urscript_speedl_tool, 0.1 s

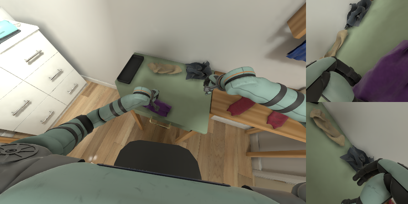R 262 430 301, 0 100 0, 13 0 99, 40, tips 13 13 105, 18 66 105, 3 66 106. L 1 550 307, 0 100 1, -47 1 -88, 31, tips 13 -4 104, 18 -47 106, 4 -48 105. Base. Camera 1333, -2 88 47, 100 2 0

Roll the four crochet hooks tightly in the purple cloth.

speedl(in_tool([0.000, 0.000, 0.000, 0.00, 0.00, 0.00]), a=5) # right
rq_move(128) # right
set_thumb([0.000, 0.000, 0.000]) # right
set_index([0.000, 0.000, 0.000]) # right
set_middle([0.000, 0.000, 0.000]) # right
speedl(in_tool([0.000, 0.000, 0.000, 0.00, 0.00, 0.00]), a=5) # left
rq_move(205) # left
set_thumb([0.000, 0.000, 0.000]) # left
set_index([0.000, 0.000, 0.000]) # left
set_middle([0.000, 0.000, 0.000]) # left
set_base([0.000, 0.000, 0.00])
